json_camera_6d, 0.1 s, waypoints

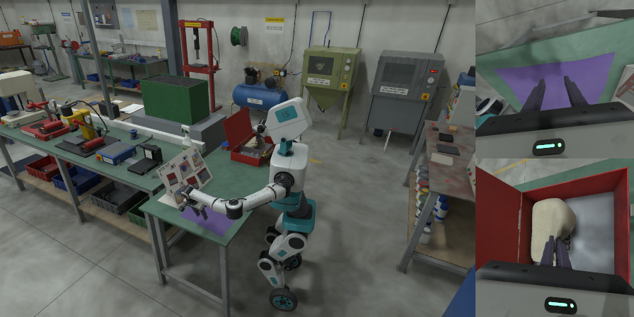R 180 -161 2538, -10 50 86, 75 61 -26, 6. L -221 354 1710, 19 67 72, -84 -26 47, 50. Base. Camera 1219, 0 -87 -50
{"right": {"position": [0.180, -0.161, 2.538], "rotation": [0.656, -0.620, 0.431, 0.749, 0.608, -0.264], "gripper": 0.006}, "left": {"position": [-0.221, 0.354, 1.710], "rotation": [-0.504, 0.696, -0.511, -0.842, -0.263, 0.472], "gripper": 0.050}, "base": [0.000, 0.000, 0.000]}

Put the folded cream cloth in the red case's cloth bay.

{"right": {"position": [0.218, -0.116, 2.534], "rotation": [0.653, -0.618, 0.438, 0.751, 0.602, -0.269], "gripper": 0.005}, "left": {"position": [-0.221, 0.354, 1.710], "rotation": [-0.503, 0.697, -0.512, -0.844, -0.267, 0.465], "gripper": 0.050}, "base": [0.000, 0.000, -0.001]}
